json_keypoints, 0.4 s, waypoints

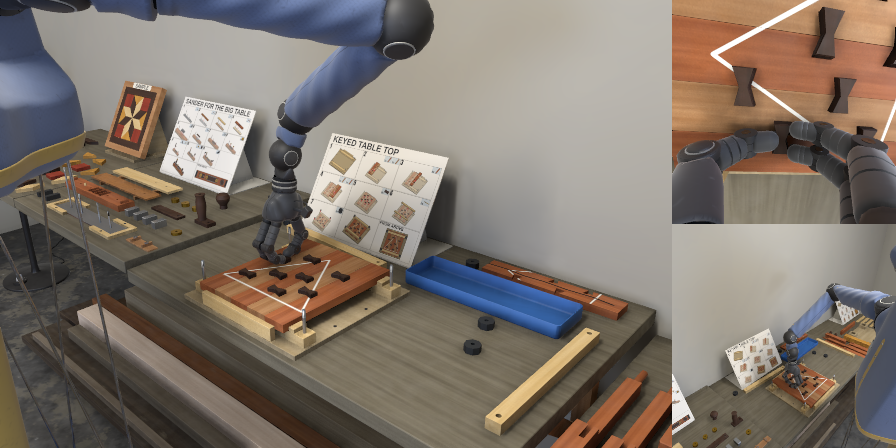R 525 -391 62, -6 6 -100, -92 39 8, 11, tips 0 -18 159, 15 16 161, -15 15 160. Base. Camera -776 -992 724, 88 31 -37, 32 -95 -2
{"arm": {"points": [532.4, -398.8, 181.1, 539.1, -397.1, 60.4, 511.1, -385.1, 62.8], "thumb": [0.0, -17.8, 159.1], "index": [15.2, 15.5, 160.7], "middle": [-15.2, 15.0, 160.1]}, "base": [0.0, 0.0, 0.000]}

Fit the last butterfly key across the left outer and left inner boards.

{"arm": {"points": [532.7, -398.8, 181.1, 542.6, -398.4, 60.1, 508.4, -383.8, 63.1], "thumb": [0.0, -22.4, 158.9], "index": [15.2, 20.0, 160.5], "middle": [-15.2, 18.8, 160.0]}}
